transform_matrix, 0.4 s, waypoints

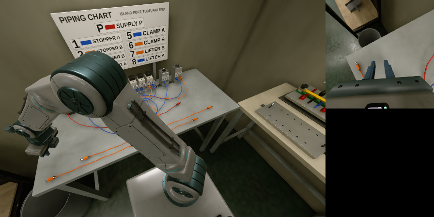R 408 494 95, 17 38 -91, 92 -39 0, 24. Base. Head -24 49. Camera -5 119 638, 60 -27 -76, -41 -91 0
matrix: 0.353 0.921 0.167 0.408 0.836 -0.390 0.385 0.494 0.420 0.004 -0.908 0.095; gripper: 0.024
base: 0.000 0.000 0.000
head: -0.421 0.859

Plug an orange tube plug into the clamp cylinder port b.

matrix: 0.041 0.999 0.015 0.335 0.909 -0.043 0.415 0.507 0.415 -0.004 -0.910 0.081
base: 0.000 0.000 0.001
